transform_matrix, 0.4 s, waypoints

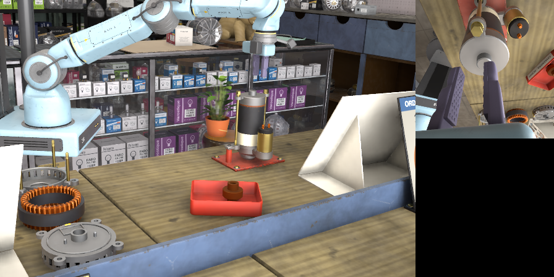R 739 -79 274, 0 0 -100, 62 -79 0, 24. Base. Camera 615 -1600 527, -2 96 -29, 100 3 3
matrix: 0.786 0.618 -0.003 0.739 0.618 -0.786 -0.004 -0.079 -0.005 0.001 -1.000 0.274; gripper: 0.024
base: 0.000 0.000 0.000

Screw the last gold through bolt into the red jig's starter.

matrix: 0.118 0.993 -0.006 0.726 0.993 -0.118 -0.004 -0.086 -0.005 -0.006 -1.000 0.274
